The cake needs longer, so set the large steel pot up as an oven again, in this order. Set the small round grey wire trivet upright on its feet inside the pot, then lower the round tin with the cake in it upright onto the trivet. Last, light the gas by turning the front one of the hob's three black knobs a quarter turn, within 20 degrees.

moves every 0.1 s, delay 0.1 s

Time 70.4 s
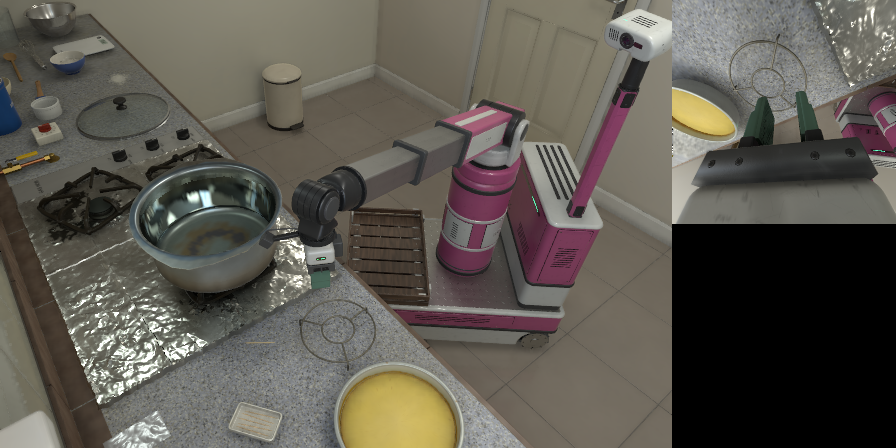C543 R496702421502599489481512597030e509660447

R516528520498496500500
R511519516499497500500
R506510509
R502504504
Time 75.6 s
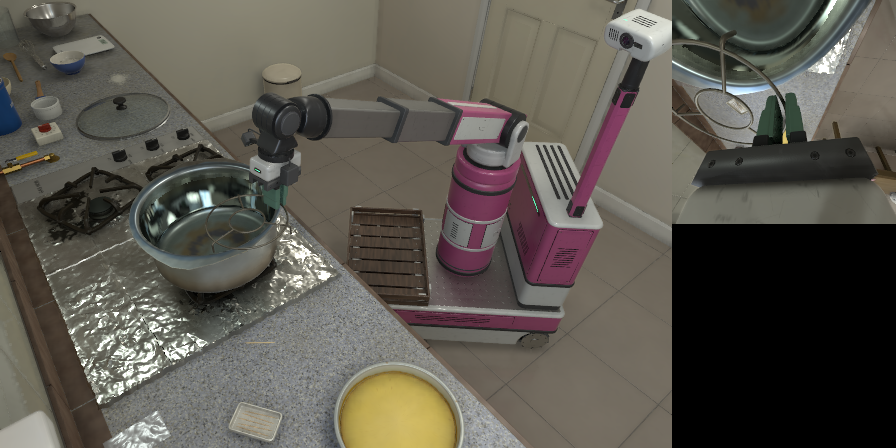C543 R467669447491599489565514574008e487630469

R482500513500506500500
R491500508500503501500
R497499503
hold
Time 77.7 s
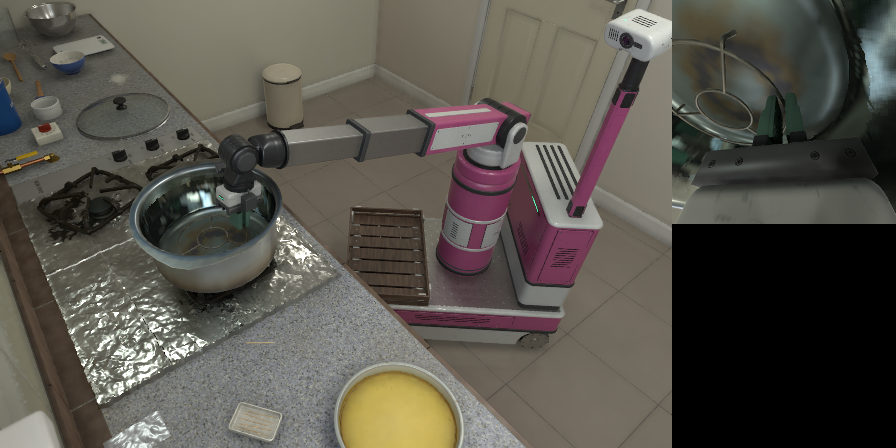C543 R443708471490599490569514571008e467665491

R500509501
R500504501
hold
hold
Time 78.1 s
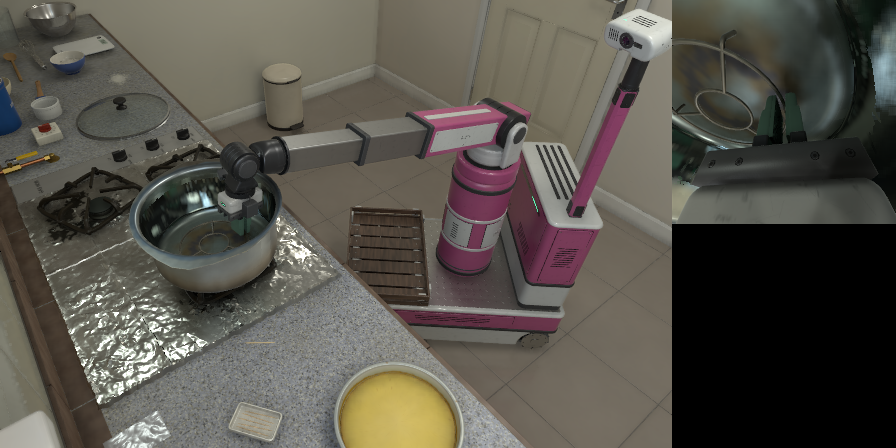C543 R443712471490599490569514571008e467670491

hold
R500498501500500500522
hold
hold
hold
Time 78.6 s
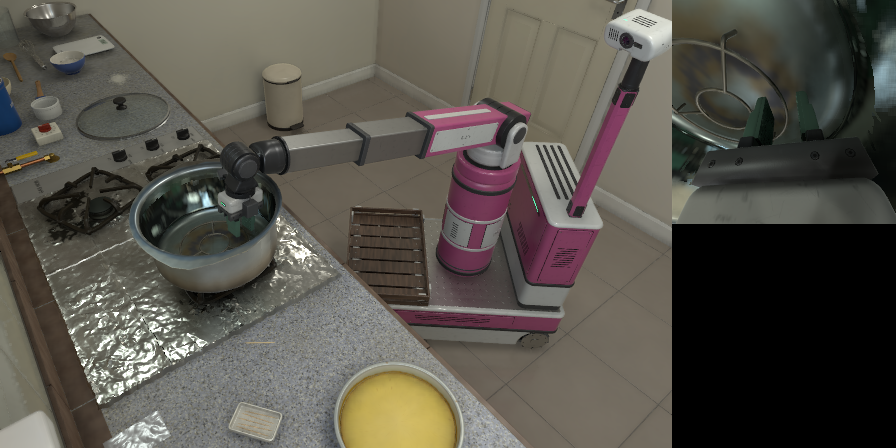C543 R443712471490599490569514571030e467670491

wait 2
R499490501
R499478500
R496464498499500500500
R494455495499499501500
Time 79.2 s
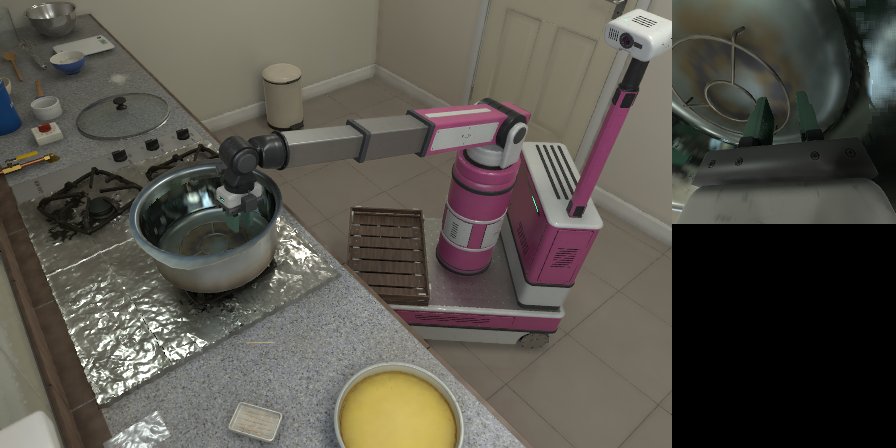C543 R443707470490599490569514571030e467666490

R492447494499499501500
R494444494499499501500
R499442494498499501500
R508445492498498502500
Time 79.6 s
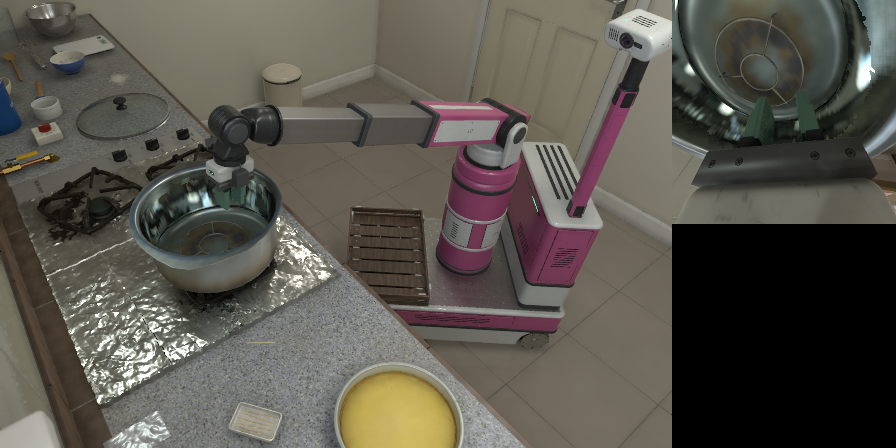C543 R440685468489599488568516571030e464648488

R522459482498498502500
R534475472498498502500
R542490466498499501500
R545497465498499501500
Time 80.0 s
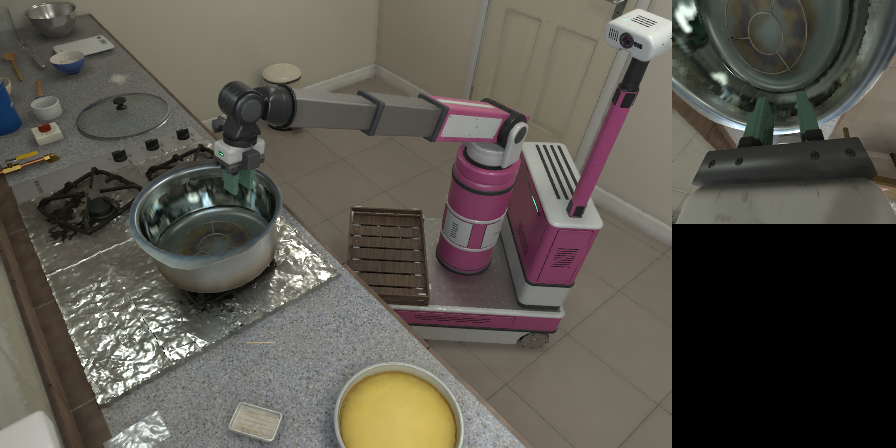C543 R451671459486598485566520573030e472633483

R545503464498499501500
R545505464498499501500
R544507464498498501500
R544509464498498501500
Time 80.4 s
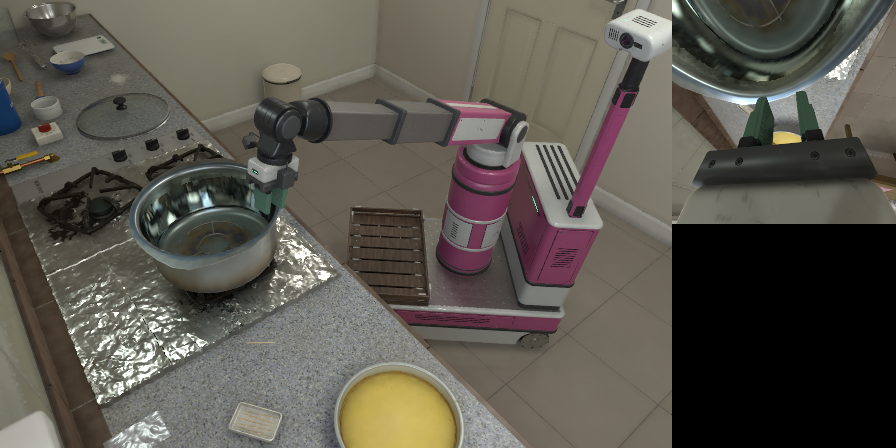C543 R472673442485597483564523573030e495635468

R543511464498499501500
R544513465498499501500
R543515465498499501500
R543517466498498501500
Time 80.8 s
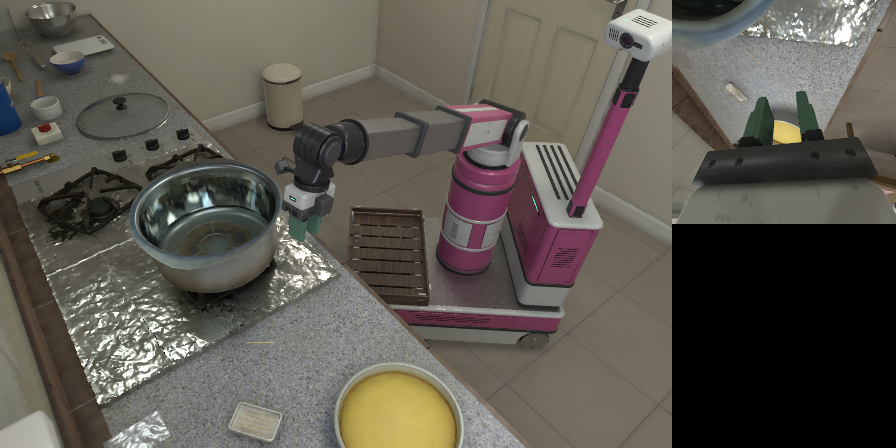C543 R488678429484597480563526574030e508639459

R542518466499498501500
R542519466499499501500
R541519466498499501500
R542519466498498501500
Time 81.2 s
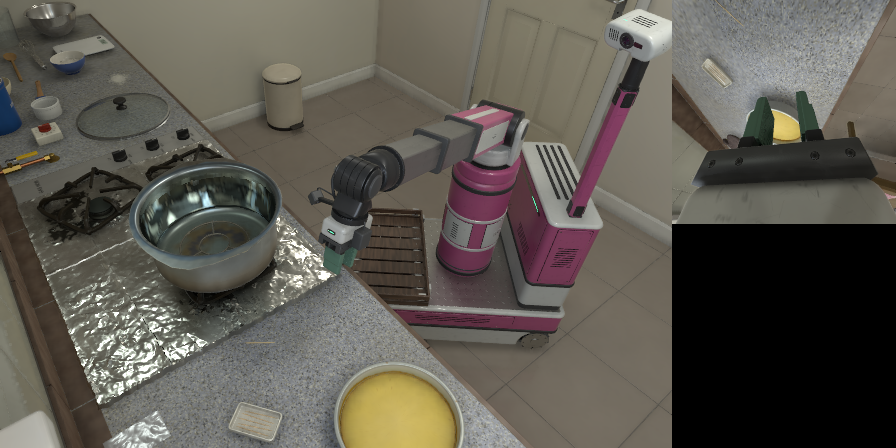C543 R508687413482596478561528574030e528648444

R542519466498498501500
R542519466498499501500
R541518467498499501500
R541519467498499501500
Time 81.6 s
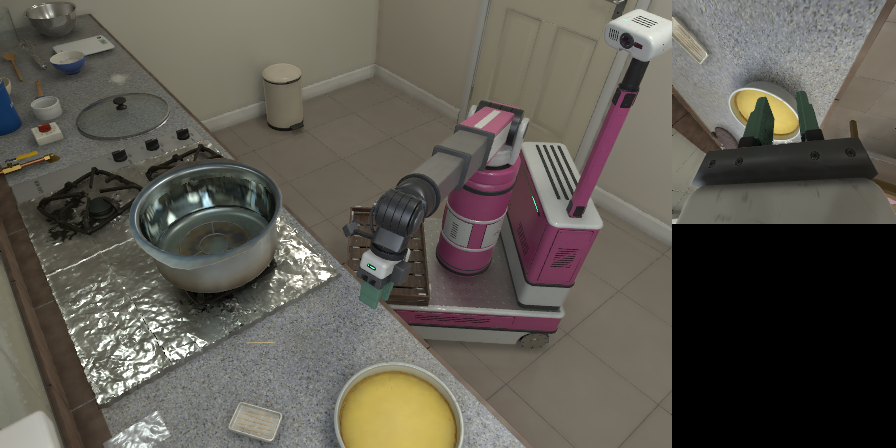C543 R526695399481595476559531575030e545656433

R542519466498498501500
R541518466498498501500
R537517469498499501500
R532515474
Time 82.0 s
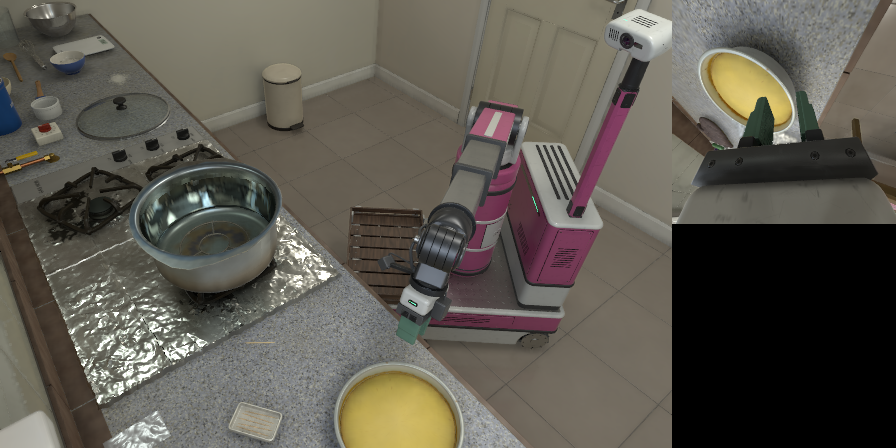C543 R542704385479594473556534575030e560664422

R525510481499499500500
R516506488
R508502494
hold
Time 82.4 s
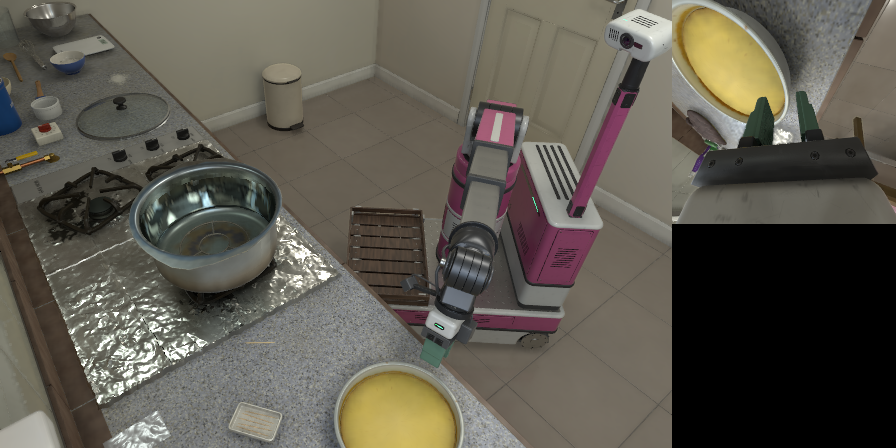C543 R550707379479594472556535575030e567667417

hold
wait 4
R498498501
hold
hold
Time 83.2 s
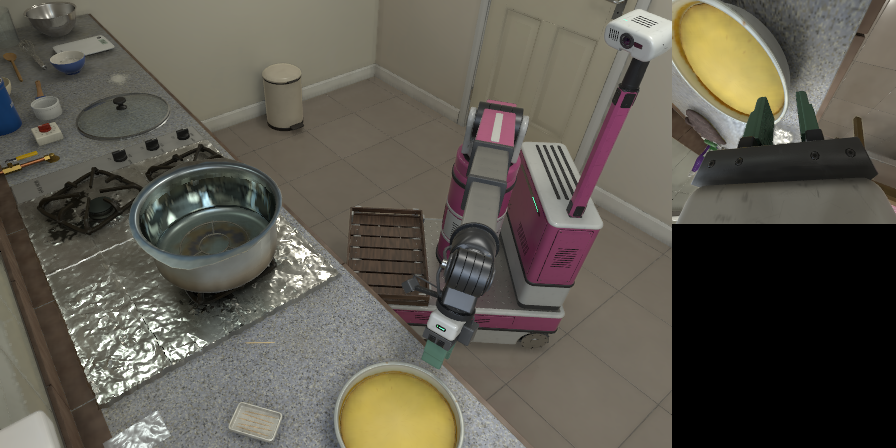C543 R550707379479594472556535575030e567667416

hold
R499504500499500500492
R497509499
R497512499500500500500
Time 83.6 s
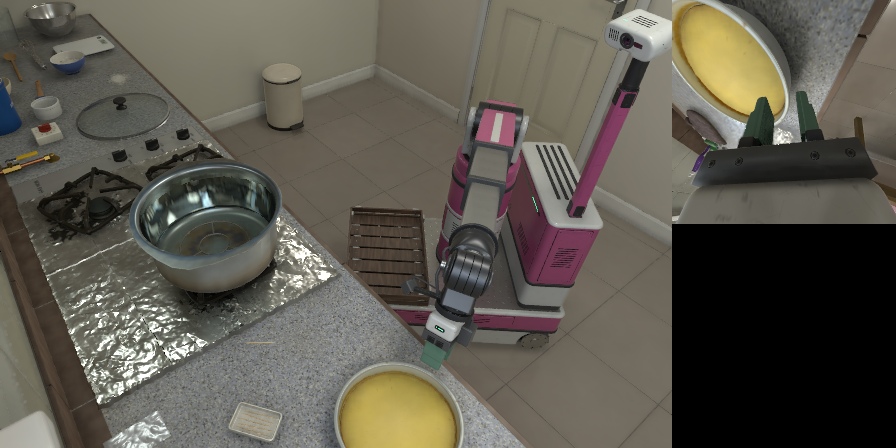C543 R550709379479594471556535575030e567668416

R497511498
R497511498
R496511498
R497511498
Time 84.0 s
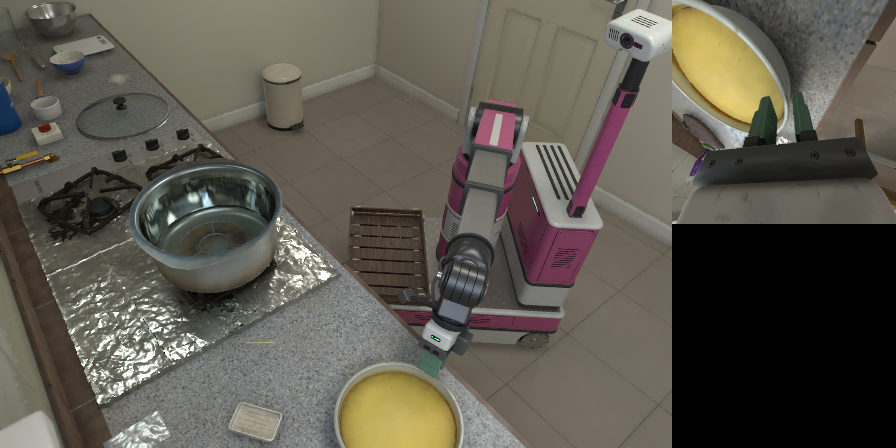C543 R548715378479594472556535575022e566674415

R497510497
R497510497
R497510498
R497510498
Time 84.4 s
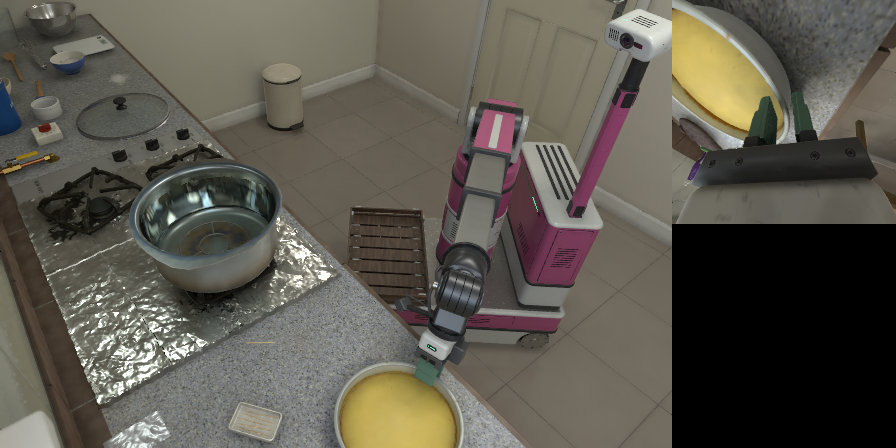C543 R547720376479594472556535575022e565679414

R497509498
R498505499
hold
hold
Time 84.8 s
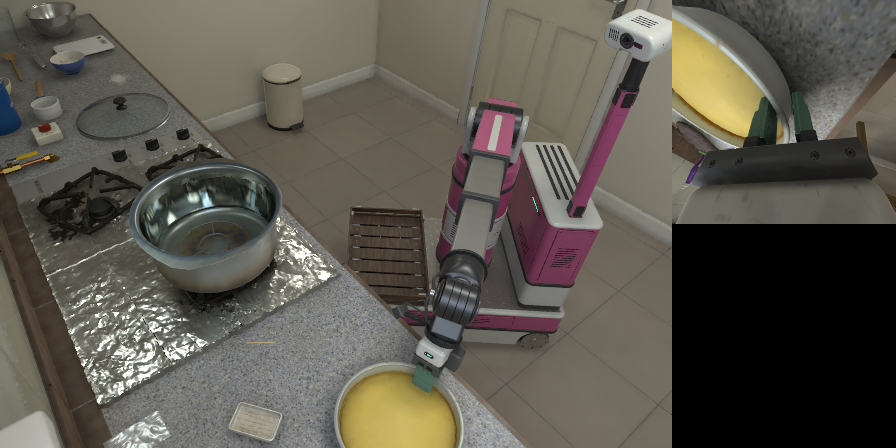C543 R547723375479594472556535575022e564681413

hold
hold
R500498500
hold
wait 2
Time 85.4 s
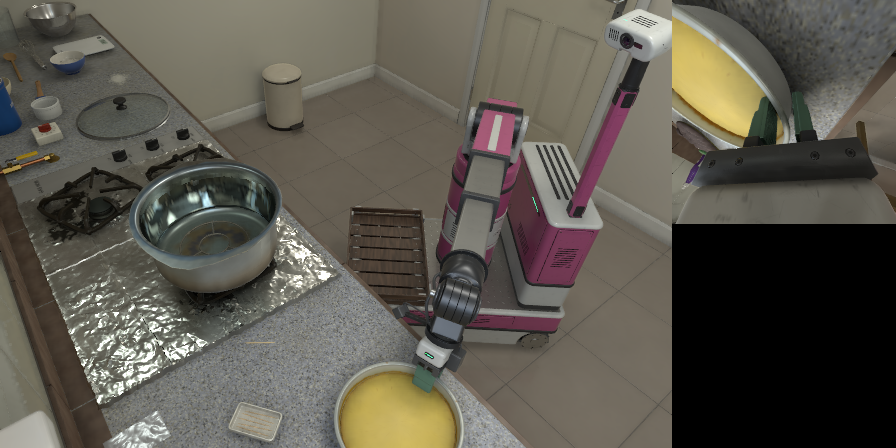C543 R547723375479594472556535575022e564681413

R500498501500500500478
hold
hold
hold
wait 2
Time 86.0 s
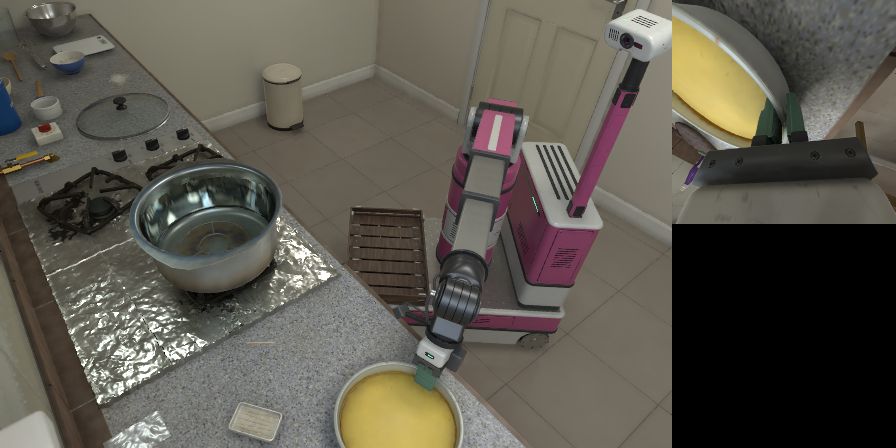C543 R547723375480594473556534576010e564681412

hold
hold
R499493501
R499487501
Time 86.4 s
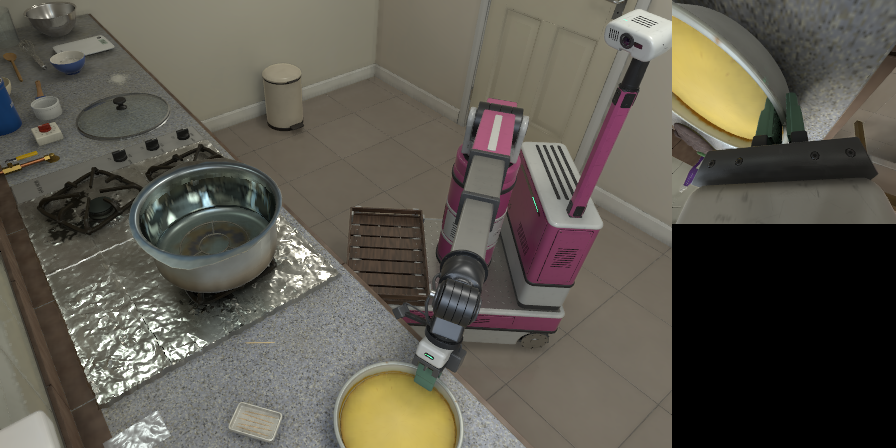C543 R547722375480594474556533576010e564681412

R499479501
R500475500
R500473501497500502500
R500476501
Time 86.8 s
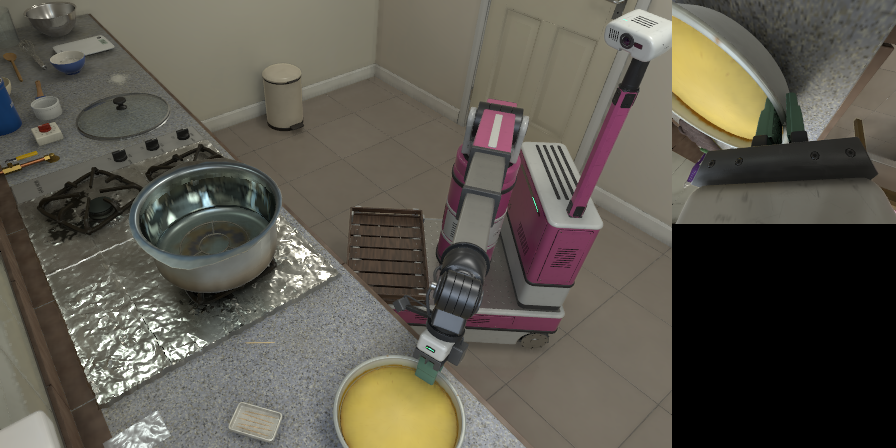C543 R547716375480594473556533576010e564676412

R500484501
hold
hold
R499497501
hold
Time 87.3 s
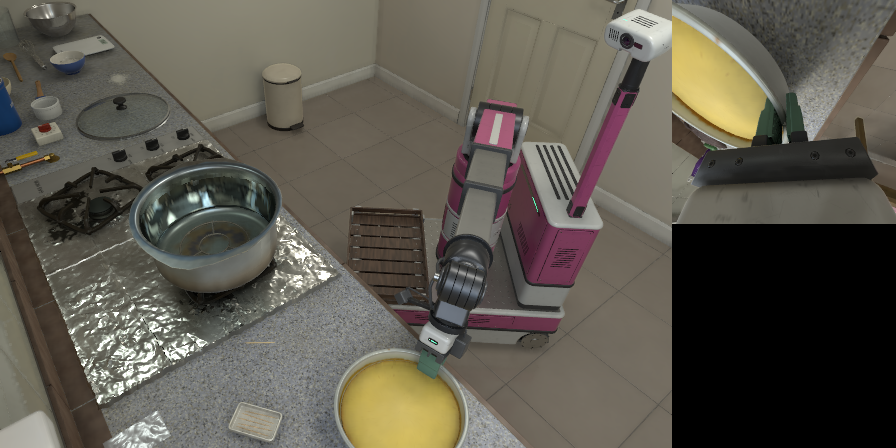C543 R547711375480594473556534576010e564671412

R499497501498500502500
R497494504
R493489508
R486483515
R481477520497501501500
